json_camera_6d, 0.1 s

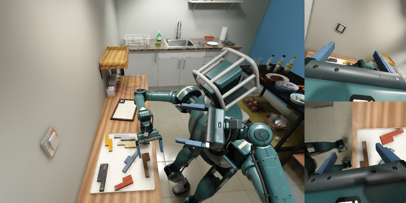R -7 277 817, 16 97 15, -96 19 -20, 110. L 97 67 484, -96 -12 27, 24 -84 48, 110. Base. Camera 880, 1 -80 -60
{"right": {"position": [-0.007, 0.277, 0.817], "rotation": [0.227, 0.113, -0.967, -0.960, 0.192, -0.202], "gripper": 0.110}, "left": {"position": [0.097, 0.067, 0.484], "rotation": [-0.168, -0.526, -0.834, 0.241, -0.842, 0.482], "gripper": 0.110}, "base": [0.000, 0.000, 0.000]}

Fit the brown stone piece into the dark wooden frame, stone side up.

{"right": {"position": [-0.019, 0.288, 0.838], "rotation": [0.219, 0.203, -0.954, -0.968, 0.165, -0.187], "gripper": 0.110}, "left": {"position": [0.097, 0.067, 0.484], "rotation": [-0.168, -0.526, -0.834, 0.241, -0.842, 0.482], "gripper": 0.110}, "base": [0.000, 0.000, 0.000]}
